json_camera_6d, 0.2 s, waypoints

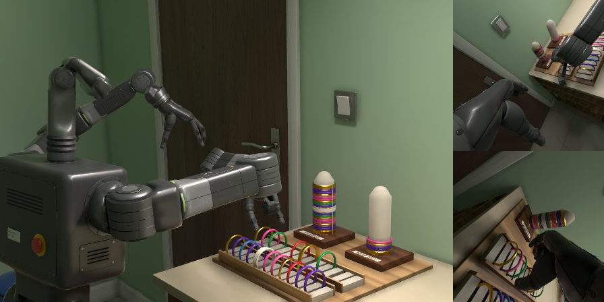R 119 202 1776, 35 91 -25, 81 -16 56, 51, tips 15 1 124, 15 92 126, 7 43 74, -10 40 66, -21 39 60. L -133 -22 1911, 4 98 22, -99 6 -9, 96, tips 15 12 123, 21 -106 124, 4 -106 125, -13 -107 122, -28 -104 102. Base. Camera 691, -3 -97 -22
{"right": {"position": [0.119, 0.202, 1.776], "rotation": [-0.471, 0.395, 0.789, 0.812, -0.156, 0.563], "gripper": 0.051, "thumb": [0.015, 0.001, 0.124], "index": [0.015, 0.092, 0.126], "middle": [0.007, 0.043, 0.074], "ring": [-0.010, 0.040, 0.066], "little": [-0.021, 0.039, 0.060]}, "left": {"position": [-0.133, -0.022, 1.911], "rotation": [0.105, 0.212, -0.972, -0.994, 0.060, -0.094], "gripper": 0.096, "thumb": [0.015, 0.012, 0.123], "index": [0.021, -0.106, 0.124], "middle": [0.004, -0.106, 0.125], "ring": [-0.013, -0.107, 0.122], "little": [-0.028, -0.104, 0.102]}, "base": [0.000, 0.000, 0.000]}

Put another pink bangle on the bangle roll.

{"right": {"position": [0.119, 0.204, 1.776], "rotation": [-0.471, 0.396, 0.788, 0.812, -0.156, 0.563], "gripper": 0.052, "thumb": [0.015, 0.001, 0.124], "index": [0.015, 0.092, 0.126], "middle": [0.007, 0.043, 0.074], "ring": [-0.010, 0.040, 0.066], "little": [-0.021, 0.039, 0.059]}, "left": {"position": [-0.133, -0.022, 1.911], "rotation": [0.105, 0.213, -0.971, -0.994, 0.059, -0.094], "gripper": 0.096, "thumb": [0.015, 0.012, 0.123], "index": [0.021, -0.106, 0.124], "middle": [0.004, -0.106, 0.125], "ring": [-0.013, -0.107, 0.122], "little": [-0.028, -0.104, 0.102]}, "base": [0.000, 0.000, 0.000]}
